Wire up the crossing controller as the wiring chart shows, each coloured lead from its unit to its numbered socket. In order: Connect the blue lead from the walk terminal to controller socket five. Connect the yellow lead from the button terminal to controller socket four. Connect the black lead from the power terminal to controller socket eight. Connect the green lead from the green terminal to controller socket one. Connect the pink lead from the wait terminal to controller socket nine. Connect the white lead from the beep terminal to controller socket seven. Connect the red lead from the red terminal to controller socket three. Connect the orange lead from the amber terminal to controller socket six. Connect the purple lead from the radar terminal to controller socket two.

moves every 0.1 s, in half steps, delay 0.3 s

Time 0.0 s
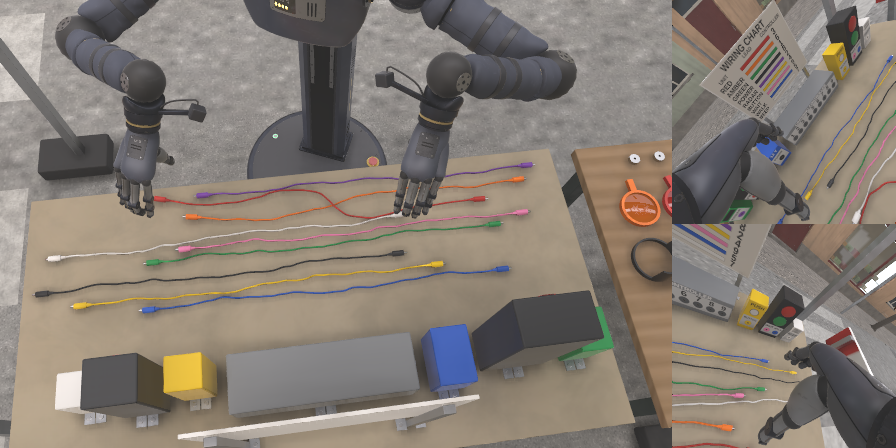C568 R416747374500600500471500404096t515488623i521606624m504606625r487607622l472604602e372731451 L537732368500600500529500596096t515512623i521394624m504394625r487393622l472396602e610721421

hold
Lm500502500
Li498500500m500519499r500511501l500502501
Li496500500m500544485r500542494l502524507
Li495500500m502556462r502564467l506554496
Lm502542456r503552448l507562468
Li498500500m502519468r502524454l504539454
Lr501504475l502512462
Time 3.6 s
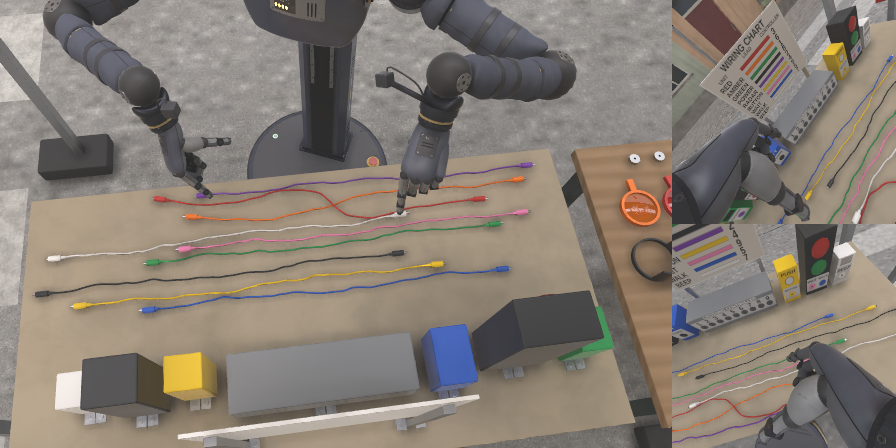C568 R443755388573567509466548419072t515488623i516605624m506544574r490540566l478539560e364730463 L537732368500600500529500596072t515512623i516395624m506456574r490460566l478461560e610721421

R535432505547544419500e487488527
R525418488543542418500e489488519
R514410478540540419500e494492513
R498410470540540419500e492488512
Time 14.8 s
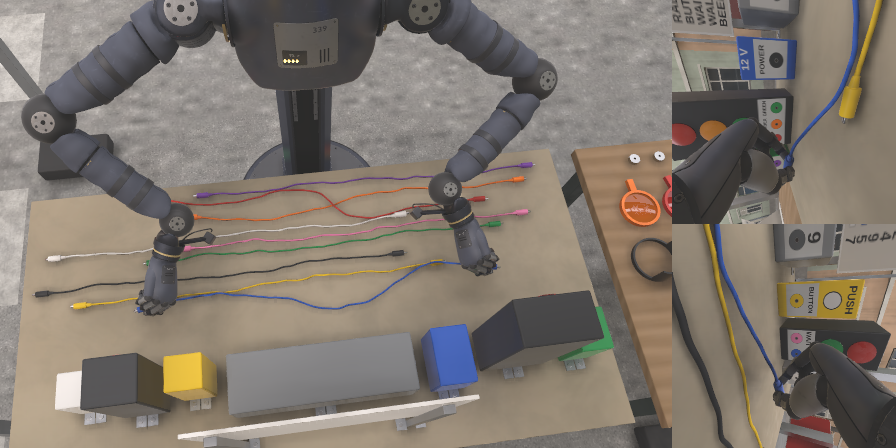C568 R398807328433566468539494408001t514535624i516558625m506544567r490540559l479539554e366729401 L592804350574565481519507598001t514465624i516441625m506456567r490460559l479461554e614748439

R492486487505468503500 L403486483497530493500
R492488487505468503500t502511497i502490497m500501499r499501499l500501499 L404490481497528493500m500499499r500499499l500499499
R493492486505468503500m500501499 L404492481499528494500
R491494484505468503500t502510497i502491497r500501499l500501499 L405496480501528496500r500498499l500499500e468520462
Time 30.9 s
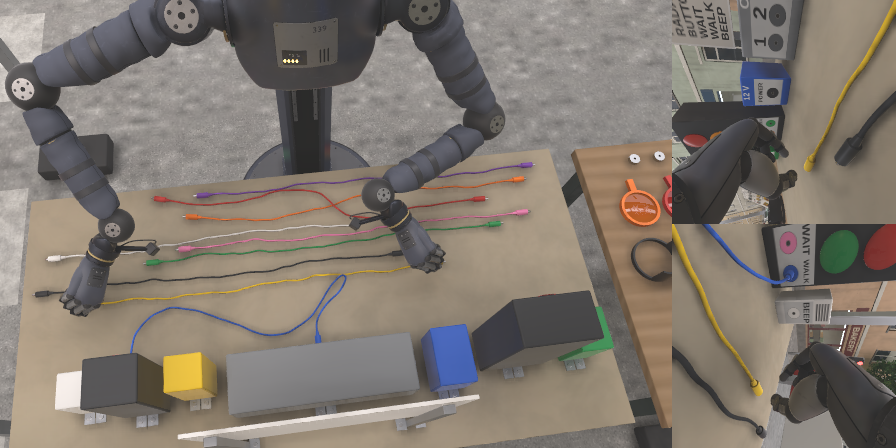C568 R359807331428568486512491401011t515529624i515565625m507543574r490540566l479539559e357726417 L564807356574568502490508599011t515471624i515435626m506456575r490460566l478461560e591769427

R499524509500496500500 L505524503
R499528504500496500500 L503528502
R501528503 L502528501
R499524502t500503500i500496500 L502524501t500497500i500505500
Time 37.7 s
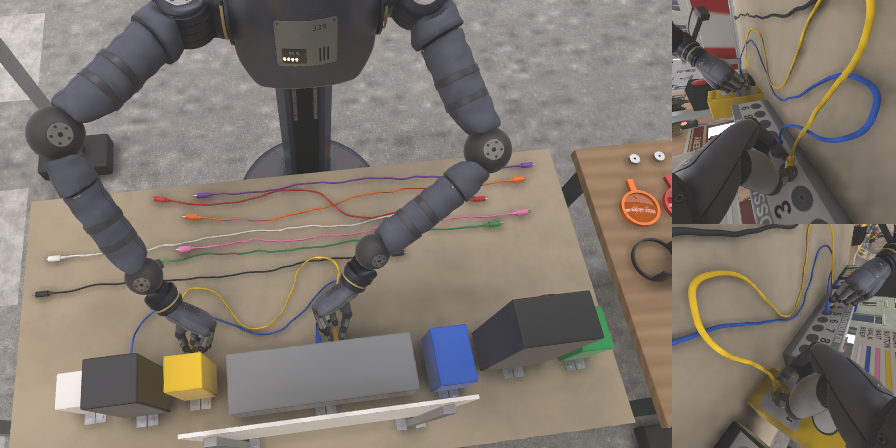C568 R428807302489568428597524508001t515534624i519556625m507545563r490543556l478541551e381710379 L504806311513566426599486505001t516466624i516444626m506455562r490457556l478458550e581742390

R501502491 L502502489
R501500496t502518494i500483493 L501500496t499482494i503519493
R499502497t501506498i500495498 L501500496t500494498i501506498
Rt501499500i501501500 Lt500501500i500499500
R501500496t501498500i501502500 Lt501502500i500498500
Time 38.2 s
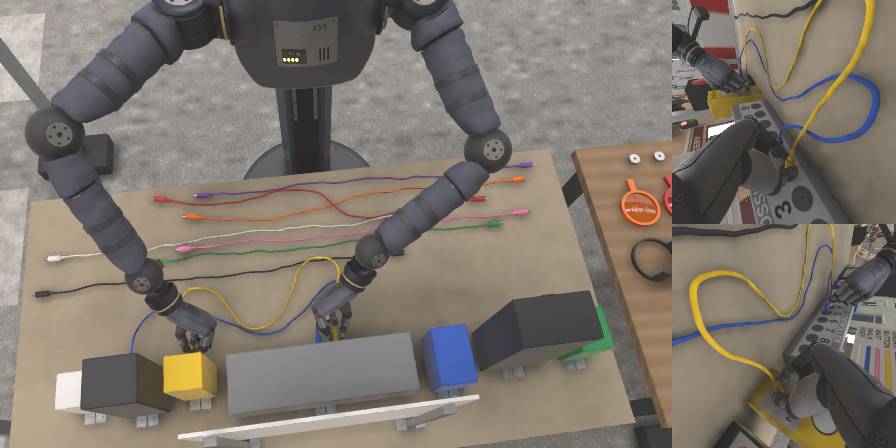C568 R428807302489568428597524508001t515534624i519556625m507545563r490543556l478541551e381710380 L504806311513566426599486505002t515466624i516444626m506455562r490457556l478458550e581742390

Rt500497500i500503500 Lt500503500i500497500
Rt500496500i500504500 Lt500504500i500496500
Ri498506500m500499505r500498504l500500503 Lt500505500i499493499m500501505r500502504l501502503
Rt500498500m500498507r500499504l500499503 Lt500502500i499495499m500501504r500501503l500501503
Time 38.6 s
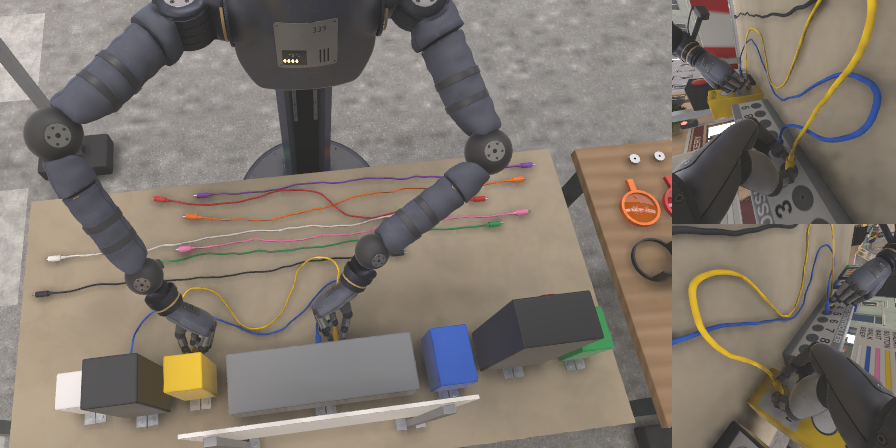C568 R428807302489568428597524508004t515532624i519558626m507545563r490543556l478541551e381710380 L504806311514565426599486505005t516468624i516442626m506455562r490457556l478458550e581743391

Ri497503500m500499509r500498507l501498506 Li499497500m500501507r500502507l500501505
Rl500499504 Lm500500503r500501504l500501503
Rm499501504r500500504l500500503 Lm500502505l501502504
Ri499500500r500500502l500500502 Lm500501504r500500502l501502503
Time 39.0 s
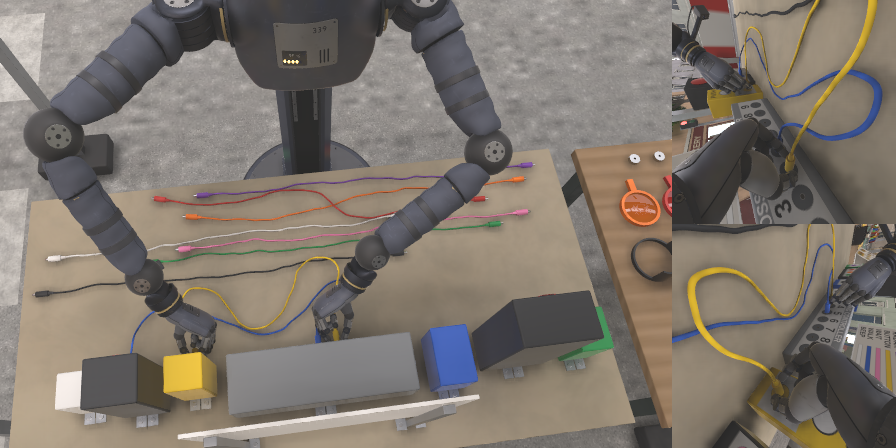C568 R428807302489568428597524508010t515529624i517564625m507543568r490542559l478541553e381710380 L504806311514565426599486505011t516472624i515436625m506456566r490458559l478459553e581742390

Rr500500502 Lr500500502l501501503
Rm500500501 Lm500500502r500500502
Rr500500502l500500501 Lm500499502r500500502
R499500502 L501500503l500500501
R497500512498498499500 L498502513502496501500r500501501e502504504
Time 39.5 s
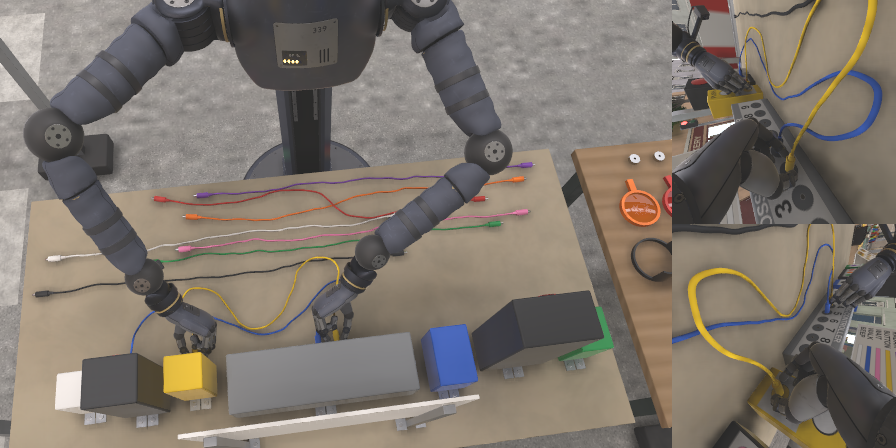C568 R428807302489568428597524508011t515528624i515565625m506544573r490541565l478540558e381710380 L504806311513565426599486505010t516472624i515435626m506457572r490459564l479461558e581742391

R496502524497496501500 L496504524504492501500r500501501
R493502524497496501500l501499501 L495504526503492499500
R497502519496496499500 L497502519502494501500
R498502511 L499502512502496501500
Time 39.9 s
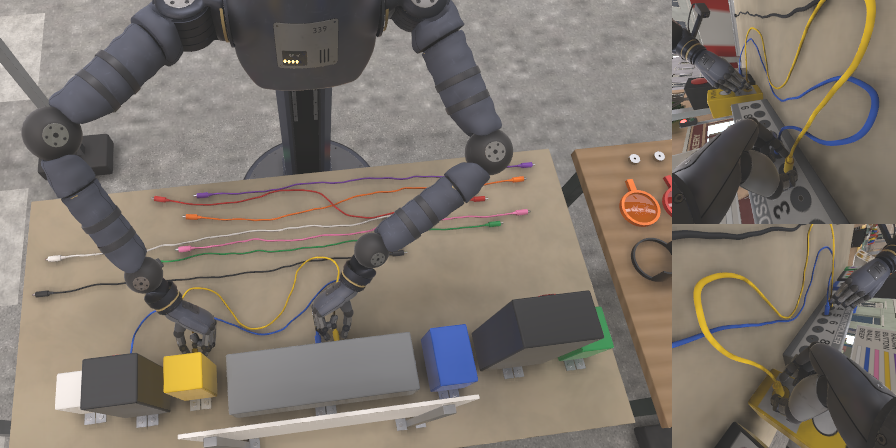C568 R428807304490568427597524509011t515528624i515565625m506543574r490541566l478540559e379710381 L504807313515566427599486507011t516472624i515435626m506457574r490460566l479461559e582743391

R501500503500498500500
hold
R500500500t500503500i500496500 Lt499497500i500504500
Rt500504500i500495500 L500498500t499496500
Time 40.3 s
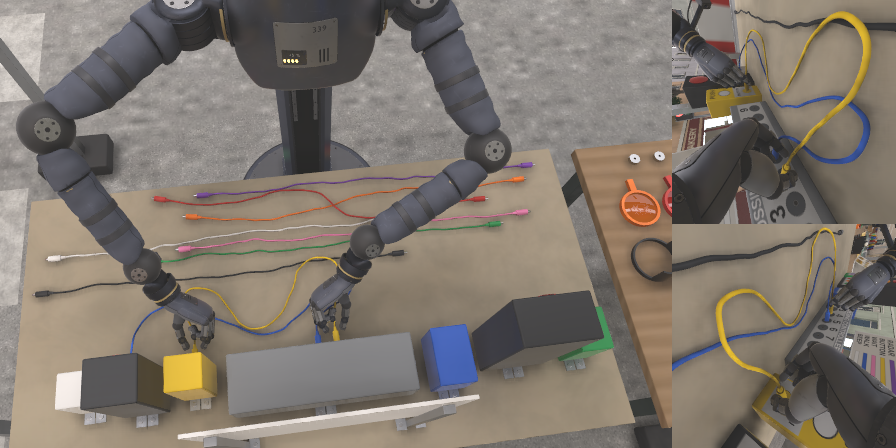C568 R427807307492566425597524510011t515528624i515565625m506543574r490541566l479539560e375713385 L503807316517568428598486511011t516472624i515435626m506457574r490460566l479461559e582746393

Ri500496500 Lt500496500
Rt500501500i500497499 Lt501496499i501505498
Rt500505499i501493498m500500499r500500498l500501498 Lt500498500i500504500
Rt500503500i501495500m500500501r500499500l500501500 Lt500497500i501505500
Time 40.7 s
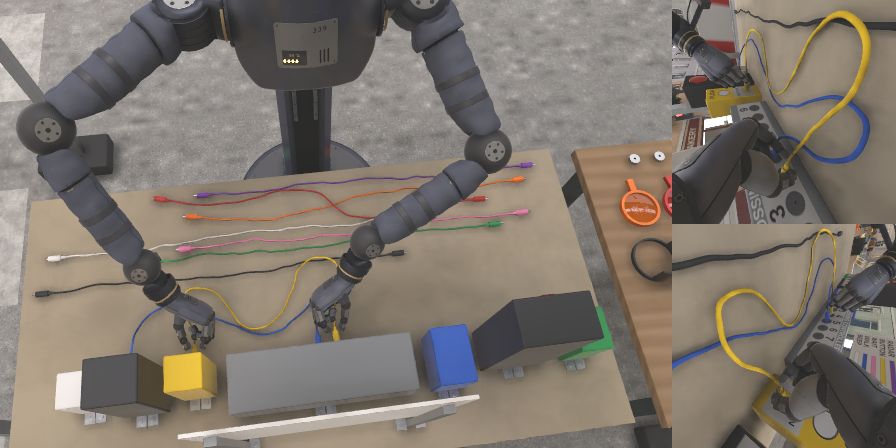C568 R427807307492566426596524511007t515530624i515562626m506544574r490541566l479539560e376712385 L503807316517568428598486511008t515470624i515438626m506457574r490460566l479461559e582746393

Ri500498501 Li500502501
Rt500502501i500499501m500500501r500500501l500500501 Lt500497500i501505500
Rt499503500i500496500 Lt500496500i501505500
Rt500504500i501495500 Li501506499
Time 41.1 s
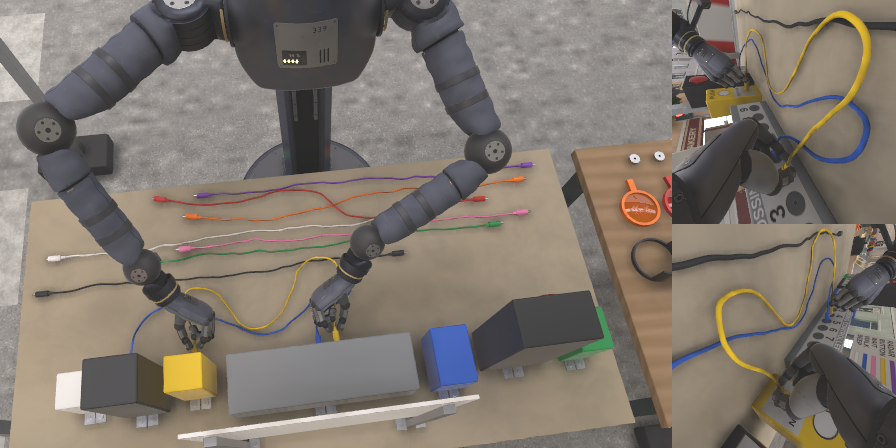C568 R427807307492566426596524511000t515535624i516556625m506543574r490540566l479540559e376712385 L503807316517568428598486511001t515466624i516443626m506457574r490460566l479461559e582746393

Rt500501500i501498500 Lt500498499i500504498
Rt500507498i501493497m500500498r500500499l500500499 Lt500491497i501510496m500500498r500499498l500499498
Rt501512496i502488495m500500497r500500497l500500497 Lt501486495i502515494m500500497r500500497l501500497
Rt501517494i502483493m500500497l501500497 Lt501485496m500500497l501499497
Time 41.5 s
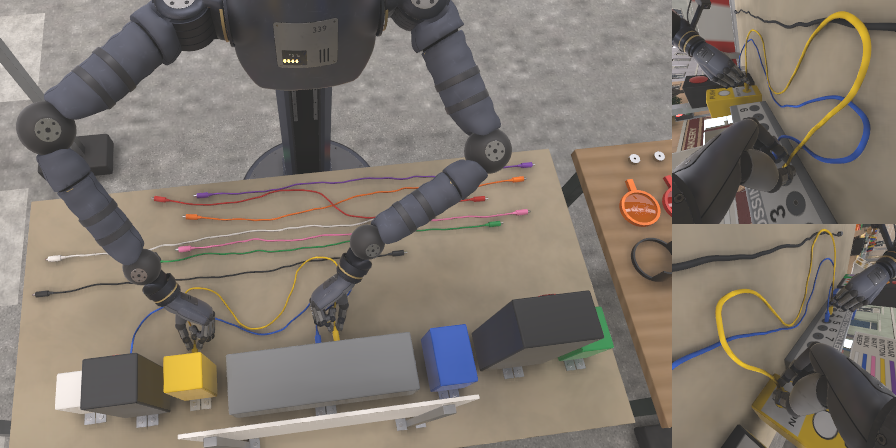C568 R427807307492566426596524511000t515536625i516555626m506543575r490540566l479539560e376712385 L503807316517568428598486511000t515464625i517446626m506457574r490460566l479461559e582746393

Ri503484494m500500497r500500497 Lt501485495m500500497r500500497l501499497
Rm500500497r500500497l501501498 Lm500500497r500500497
Rm500500497r500500497l501500498 Lt501488496i502512495m500500497l500500498
R499500497m500500497r500500497l500500498 L502500497t501493498i502508498m500500497r500500497l500500498
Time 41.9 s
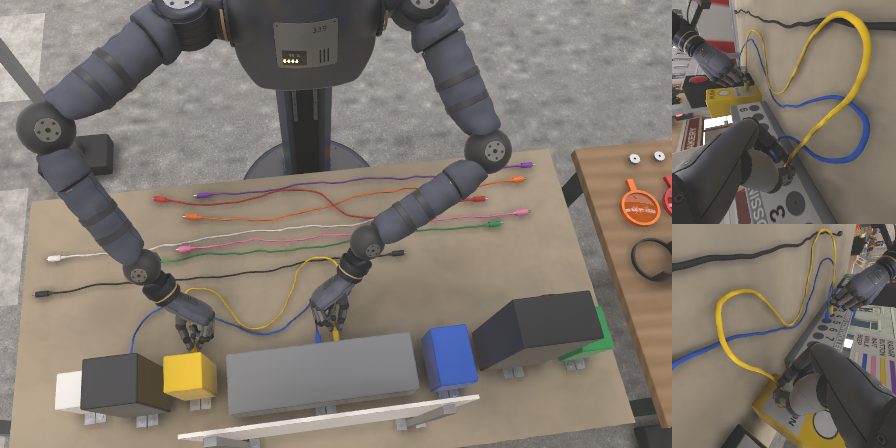C568 R427807307492566426596524511000t515537624i516554626m506544572r490540564l479539557e376712385 L503807316517568428598486511000t515463624i516447625m506456571r490460563l479461557e582746393

R501500496m500500497r500500497l500500498 L503498495m500500497l500500498
R499498494 L506498492m500500497r500499498l500499498
R498498492m500500497r500501497l500501498 L506500487t500490497i501511496m500500497r499499498
R500498486 L508500481t500488496i501512495m500499498l500499499
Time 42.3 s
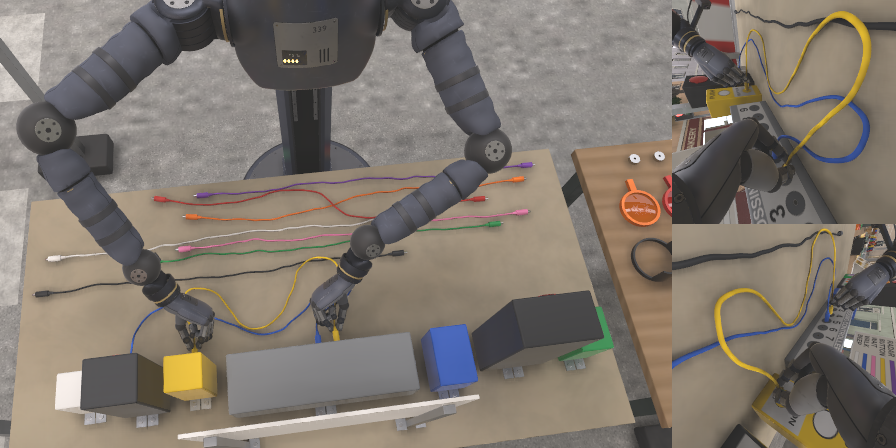C568 R427807307492566426596524511000t516537624i518554626m506544568r490540560l479540555e376712384 L503807316517568428598486511000t515463624i517447626m506456567r490460560l479460554e582746393

R502500479 L509500475t500487496i501514495m500499498r500499498l500499499
R502500472m500501498r499501499l500501498 L511500469t500485495i502514494l500499499
R502500468 L513502463t500484495i503515494r500499499
R501500467 L513502458r499499499l500500499
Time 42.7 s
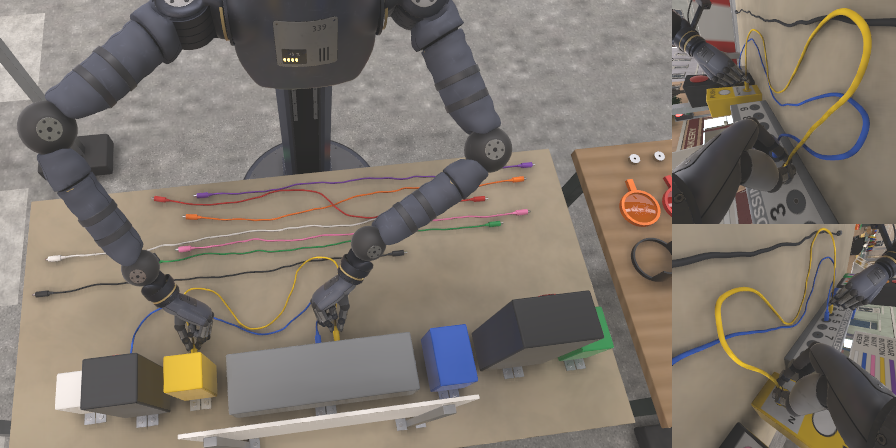C568 R427807307492567426596524511000t516537624i519554626m506544565r491541558l479541553e377712384 L504807316517568429599486511000t516463624i517448626m506456564r490459558l479459552e582745392

R499502466r500501499 L513502463i501515494
R499502480 L504502483i497514494r500499499
R497502493 L498502499
R499504494 L497502501
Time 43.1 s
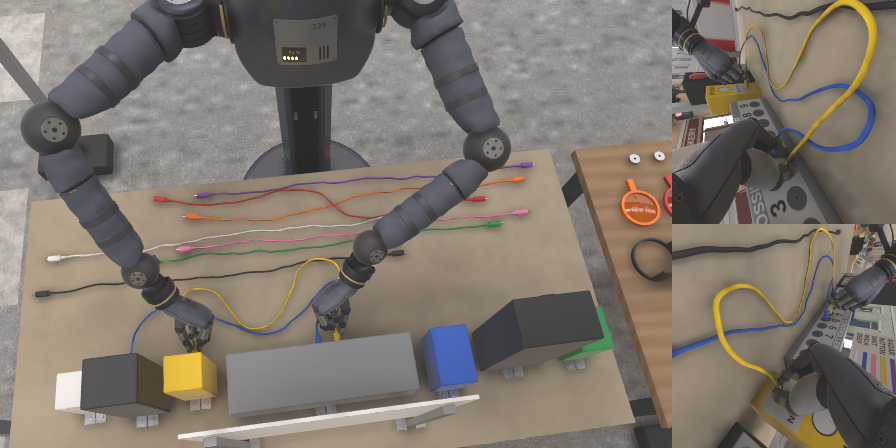C568 R427807306492567426596524512000t517538624i519554626m506545563r490542557l478542551e379711382 L505807314517568429599486511000t520462624i523450626m506455563r490458556l478458551e581743391

R499502494
hold
L498500496
hold
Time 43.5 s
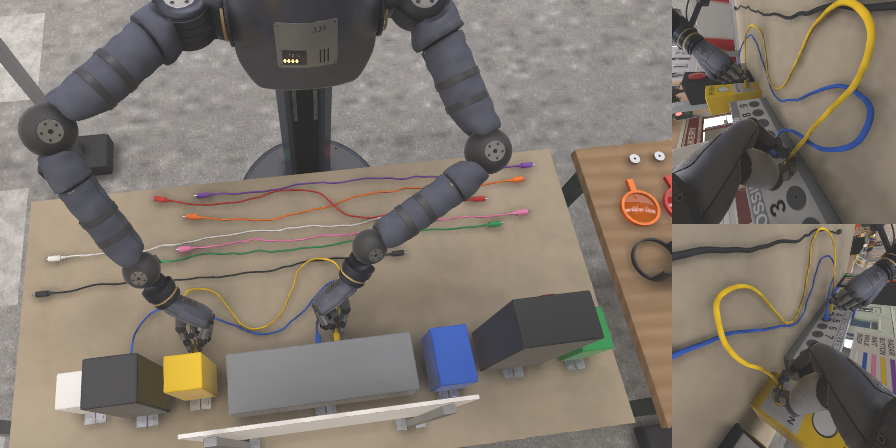C568 R427807306492567426596524511000t517538624i519554626m506545563r490542556l478542551e377711383 L505807314518568428598486511000t519461624i524450626m506455563r490457556l478458551e582744392

hold
R501500496 L499500497t497492497i495508496m500500502r500501502l500501501
R501500498r500501500 Lt496502499i493496499m500501507r500502506l501502505
Rt500509497i500489495m500500502r500500502l500499501 Lt496509500i493487500m500500508l501502508
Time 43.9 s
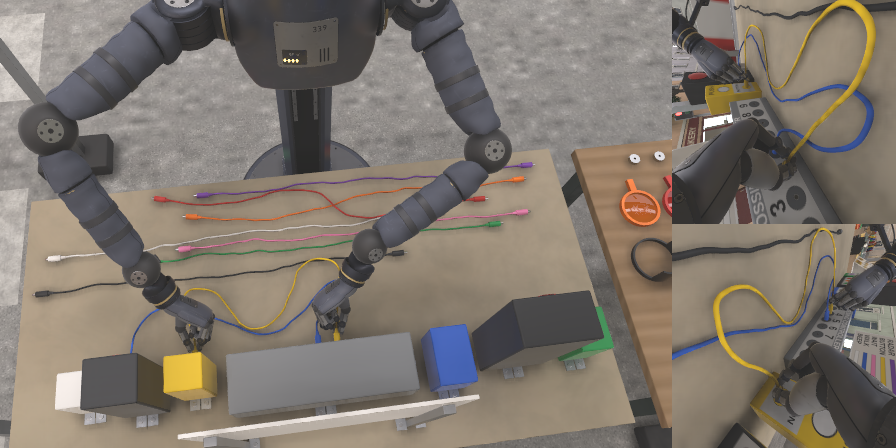C568 R427807306492567426596524511000t517538624i519554626m506545563r490542556l478542551e377712383 L505807314518567428598486511000t519461624i524450625m506455563r490457556l478458551e582745392

Rt499499499i498500498m500499507r500498506l501499503 L501498496t497511500i496485500m500500506
Rt499492500i498509499m500500508r500498505l501498507 Lt498511501i497485500m500500505r500500502
Rt499491501i498511500m500500506r500498507l500499505 Lt499505501i497491500m500500502r500500502l500500502
Rt499491501i498511500l500499503 Lt500501500i499498500m500500502r500500502
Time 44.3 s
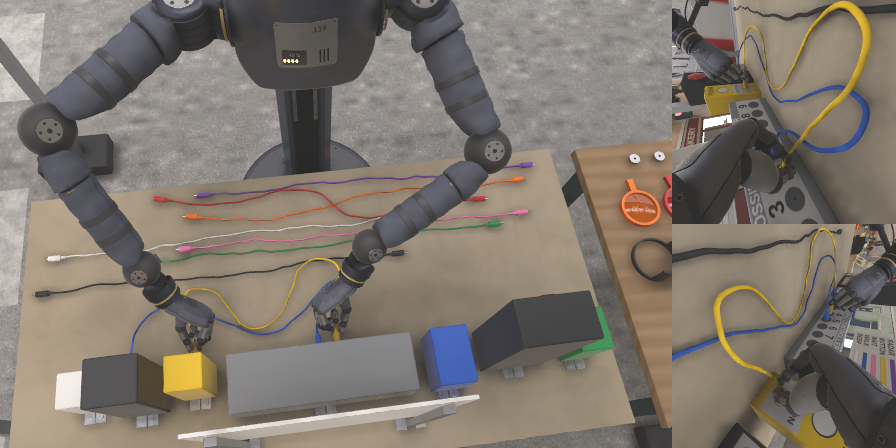C568 R427807306492566426596524511000t516538624i518555626m506545564r490542557l478541551e377712384 L505807314518568428598486511000t516465624i517444625m506456570r490459561l479461557e582745392

Rt500496500i499505500m500500502r500500504l500500502 Lt500499500i500502501m500500501r500500502
Rt500499500i499500500m500500502 Lr500500502
Rl500500502 Lt500499500i500502500
Rm500500501
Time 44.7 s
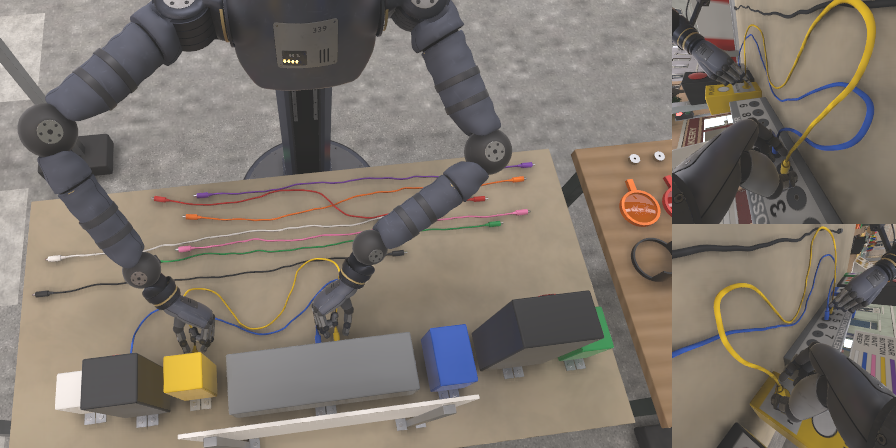C568 R427807305492566426596524511010t515529624i516565625m506544571r490540564l478540557e377712383 L505807313517567428598486511014t515473625i515432625m506456573r490459563l478461559e582744392

Rm500499501 Lr500501501
hold
hold
L499498502
hold
L497496501
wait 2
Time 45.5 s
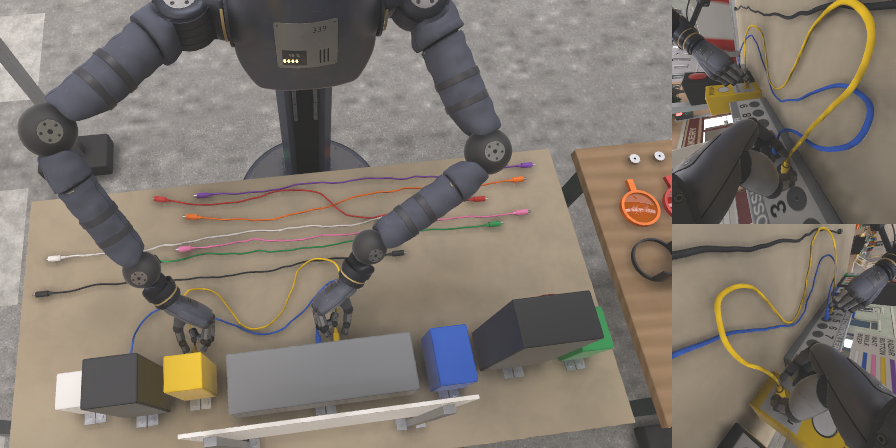C568 R427807306492566426596524511011t515528624i515565625m506543574r490540566l478539559e377712383 L504807314517568428598486511011t515471624i515435625m506456574r490460566l478461560e582744392

hold
L498500506
L499498509
L499498509
L500500507
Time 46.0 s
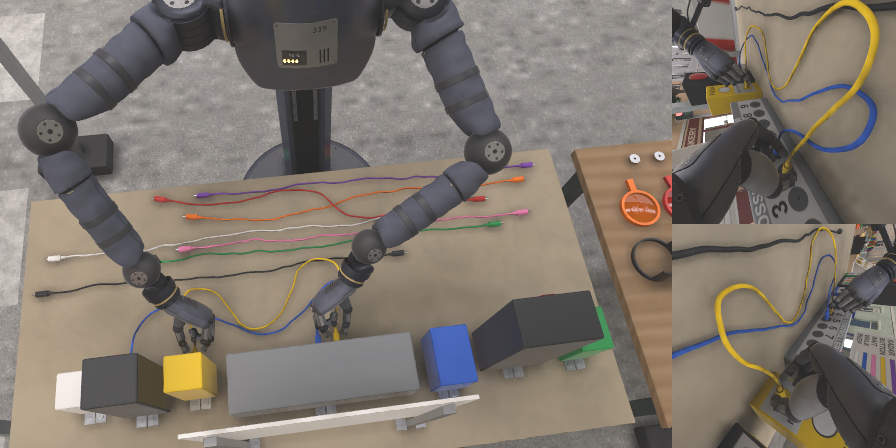C568 R427807306492566426596524511011t515528624i515565625m506543574r490540566l478539559e377712383 L504807314517568428598486511011t515471624i515435625m506456574r490460566l478461560e582744392

hold
hold
Lt500496500i500504500
Lt500497499i500503499
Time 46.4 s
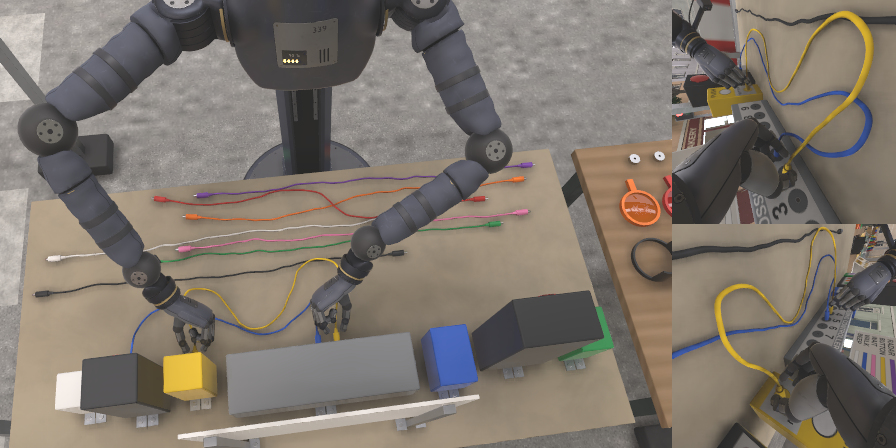C568 R427807306492566426596524511011t515528624i515565625m506543574r490540566l478539559e377712383 L504806316517568428598486511011t515471624i515435625m506456574r490460566l478461560e582745393

Lt501492498i501508498m500500498r500499498l500500498
Lt500499500i500501500m500500501r500499500l501500500
Lt501495499i501505499m500500499r500500499l500500499
Lt500492498i501508498m500500497r500500497l500500498
Lt500501500i500499500m500500501r500500501l500500501
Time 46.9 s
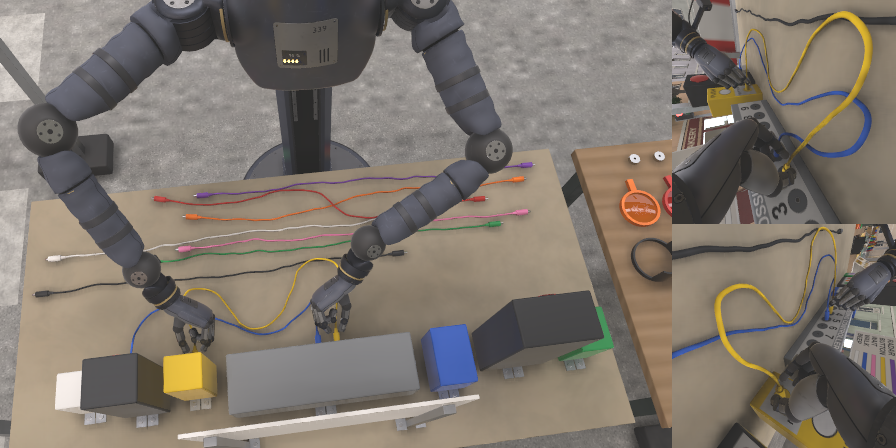C568 R427807306492566426596524511011t515528624i515565625m506543574r490540566l478539559e377712383 L504806316517568428598486511005t515467624i516439625m506456574r490460566l478461559e582745393

Lt500497499i500502499m500501500r499500500l501500500
Lt500492498i501507498m500500498r500499498l501499498
Lt501489497i502511497m500500497r500500497l501500497
Lm500500497r500500497
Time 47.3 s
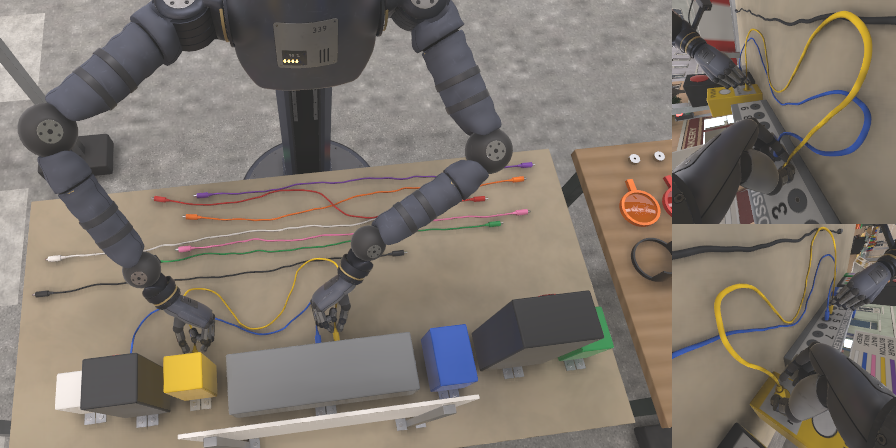C568 R427807306492566426596524511011t515528624i515565625m506543574r490540566l478539559e377712383 L504807316517568428598486511000t516463623i516444624m507456572r490460564l478461558e582745393

Lt501489497i502509497m500500497r500500497l500500498
Li501510496m500500497l500500498
Lm500500497r500500497l500500498
Lt500489496m500500497r500499497l500499498
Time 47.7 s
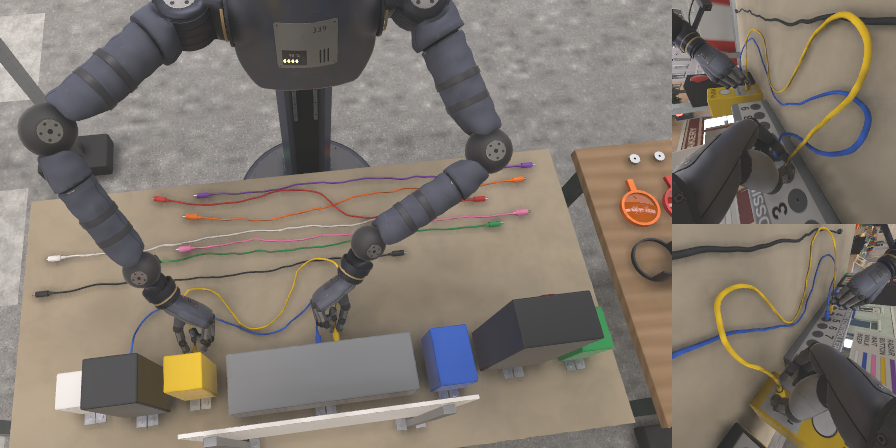C568 R427807306492566426596524511011t515528624i515565625m506543574r490540566l478539559e377712383 L504806316517568428598486511000t516462623i517445624m507456570r490460562l479460556e582745393

L501502498m500500497l500499498
L501504496m500500497r500499498l500499498
L501502496r500499498
R500500500 L504498493m500499498l500499499
L506498487
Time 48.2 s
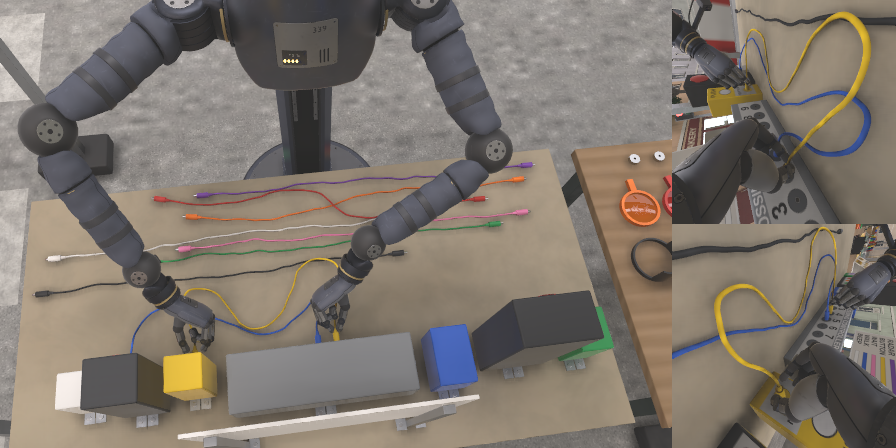C568 R427807306492566426596524511011t515528624i515565625m506543574r490540566l478539559e377712383 L504807316517568428598486511000t516462623i516445624m507456566r490459558l479459553e582745393

L507498483
L508496477
L512496472
L512496467
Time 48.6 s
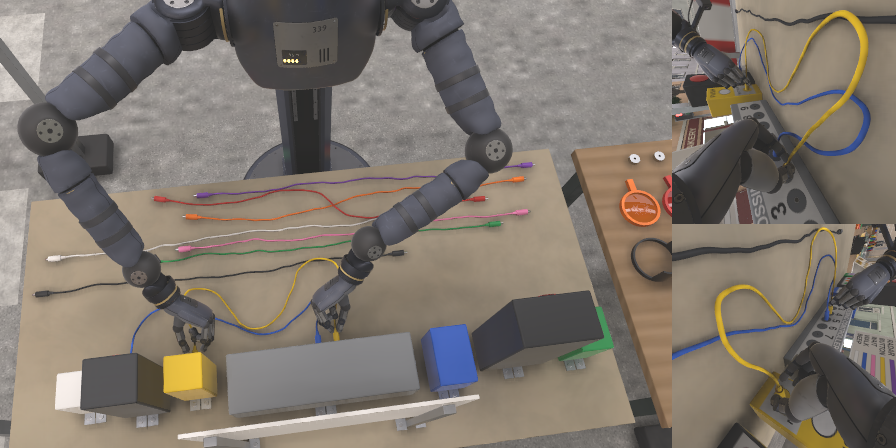C568 R427807306492566426596524511011t515528624i515565625m506543574r490540566l478539559e377712384 L504807315517568429598486511000t516462623i516445624m507455563r490458556l478458551e582745393

hold
L508500484
L503502495
L502502497
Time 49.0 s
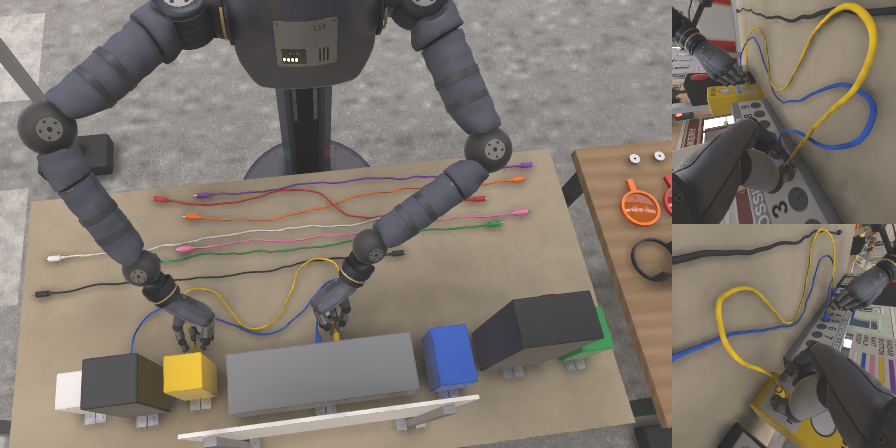C568 R427806306492566425596524511011t515528624i515565625m506543574r490540566l478539559e377712384 L504806314517568429599487510000t519462623i516445624m507455563r490458556l478458551e582743391

hold
hold
hold
L501500498t499490497i502509497m500500501r499499500
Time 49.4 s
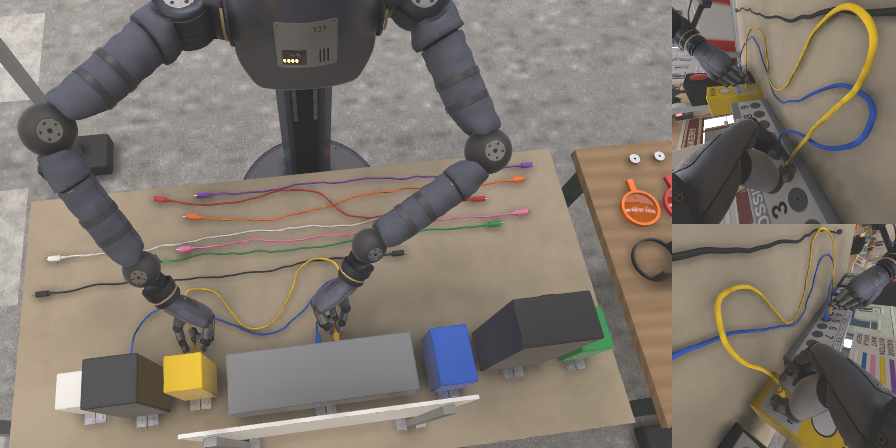C568 R427807306492566426596524511011t515528624i515565625m506543574r490540566l478539559e377712383 L504807314517568429598486511000t518462623i516445624m507455563r490458556l478458551e582744392

L500500500t498498499i500502499m500502503r499500503l501501503
R502498501 L499498502t498506501i499494501m500503507r500502508l501503505
R499494504 L499494504t497509501i498491501m499501510l500502504
R494482513500502500500 L499482512500498500500t498510501i499490501r500501503
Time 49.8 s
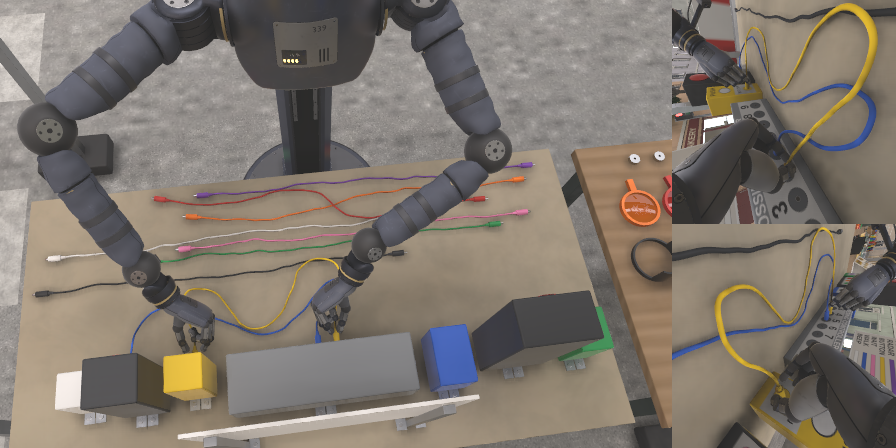C568 R427807306492566426596524511011t515528624i515565625m506543574r490540566l478539559e377712383 L504807315517568428598486511000t518462623i516445624m507455563r490458556l478458551e582745392

R488470518500506500500 L501472520497494501500t499506501i499495501r500500502l500500502
R479466520498516499500 L505470525496486502500t500502500r500500502
R473470523498526496500 L508474527495476504500m500500501
R461474527499532494500 L512476529491470503500r500500502l501500502
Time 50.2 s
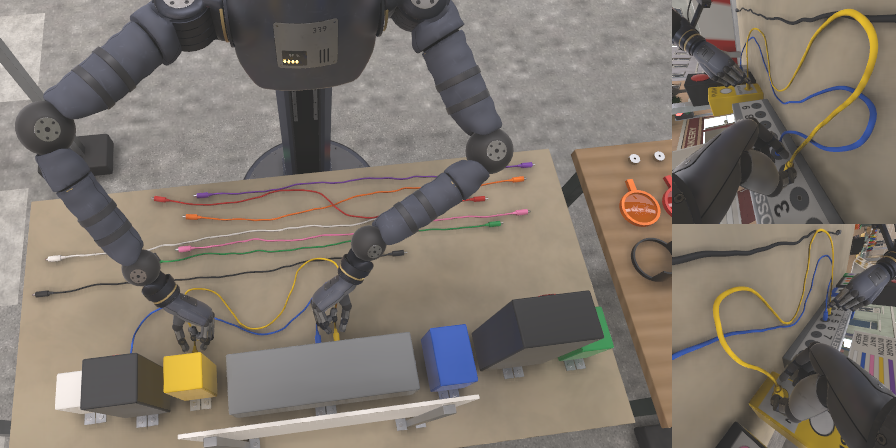C568 R427805307492566426597524511011t515528624i515565625m506543574r490540566l478539559e375710385 L504805316518568429598486512008t515470624i515436625m506457573r490460563l478461556e583745393

R446474526499536494500 L514478533488468504500
R436476527498536496500 L519480537487468506500
R431480528498536496500 L524482540487468506500l500500501
R423484528499536494500 L528486541488468504500e500532532
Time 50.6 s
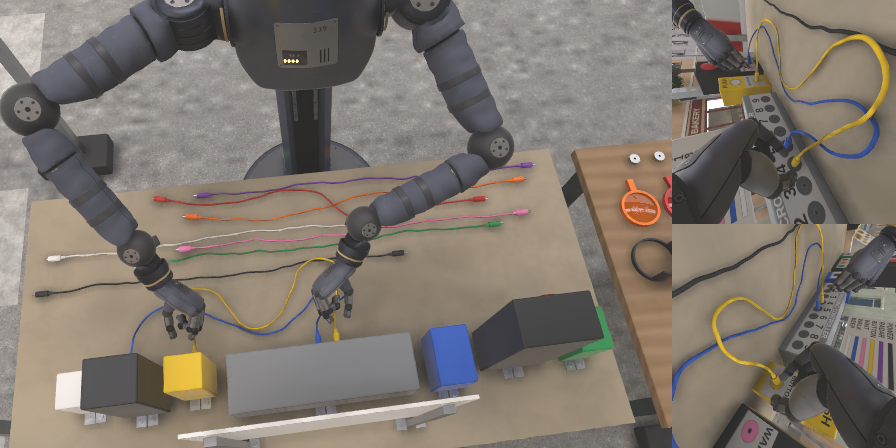C568 R420798312480566428597522493011t515528624i515565625m506543574r490540566l478539559e367710394 L506799322528565429595489528011t515471624i515434626m506457574r490460565l478461558e585750398

R418488529499536494500 L530488542488466504500e498528528
R412492528498536496500 L532492543488466504500
R410494526496536495500 L532494546489466502500
R409498528496536492500 L535498545492466502500
